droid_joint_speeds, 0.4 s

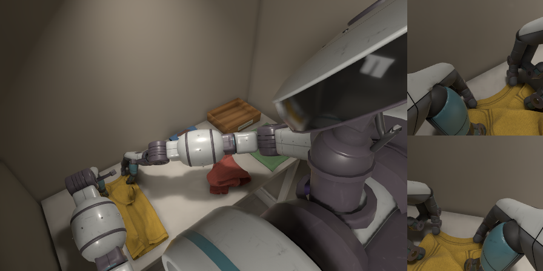R joints 61 21 -72 80 23 -44 83, 775 116 803, 5 50 -87, 100 -7 2, 20, tips 22 30 153, 23 86 155, 9 54 93. L joints 34 14 -7 87 20 -67 6, 777 223 803, 1 -14 -99, -100 4 -2, 20, tips 22 -29 153, 22 -86 155, 8 -54 93. Torso joints 539. Base. Camera 1 269 1701, 58 -45 -68, -62 -78 -2

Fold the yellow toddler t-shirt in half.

[0.00, -0.01, 0.00, -0.02, 0.00, 0.01, -0.01, 0.83, 0.000, 0.000, 0.000, 0.000, 0.000, 0.000, 0.000, 0.000, 0.000, 0.01, 0.00, 0.00, -0.02, 0.00, 0.01, -0.01, 0.83, 0.000, 0.000, 0.000, 0.000, 0.000, 0.000, 0.000, 0.000, 0.000, -0.001, 0.000, 0.000, 0.000]
